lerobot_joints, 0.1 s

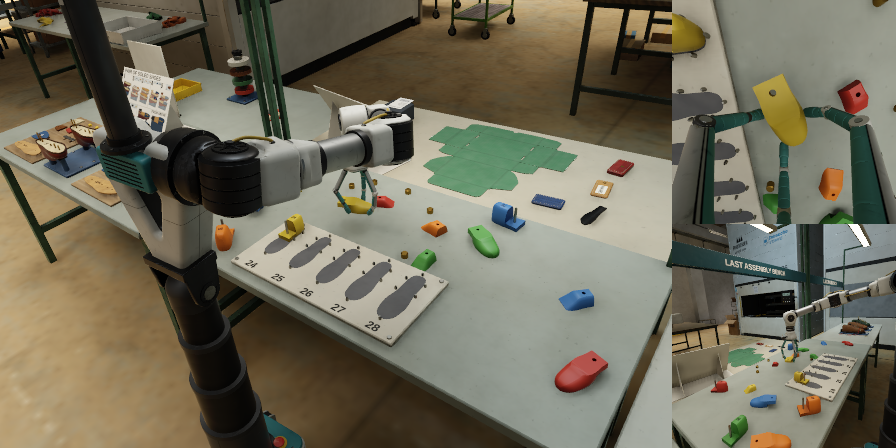R joints 80 18 -99 59 -93 74 -97, 625 -37 71, 1 0 -100, 76 -65 0, 61, tips 0 -36 199, 34 20 200, -31 18 199. Torso joints 492. Base. Camera -484 -826 954, 64 52 -57, 57 -82 -10
{"j1.pos": 79.8, "j2.pos": 17.9, "j3.pos": -98.9, "j4.pos": 59.2, "j5.pos": -93.0, "j6.pos": 74.4, "j7.pos": -97.1, "grip.pos": 35, "thumb_x.pos": 0.0, "thumb_y.pos": -35.8, "thumb_z.pos": 198.8, "index_x.pos": 33.9, "index_y.pos": 19.5, "index_z.pos": 199.5, "middle_x.pos": -31.1, "middle_y.pos": 17.9, "middle_z.pos": 199.1, "t1.pos": 492.5, "forward.pos": 0.0, "left.pos": 0.0, "turn_left.pos": 0.0}

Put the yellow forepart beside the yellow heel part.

{"j1.pos": 82.0, "j2.pos": 18.2, "j3.pos": -98.8, "j4.pos": 71.4, "j5.pos": -94.4, "j6.pos": 76.7, "j7.pos": -59.0, "grip.pos": 27, "thumb_x.pos": 0.0, "thumb_y.pos": -25.6, "thumb_z.pos": 197.0, "index_x.pos": 17.2, "index_y.pos": 8.8, "index_z.pos": 195.5, "middle_x.pos": -16.5, "middle_y.pos": 13.0, "middle_z.pos": 196.2, "t1.pos": 492.5, "forward.pos": -0.1, "left.pos": 0.0, "turn_left.pos": 0.0}
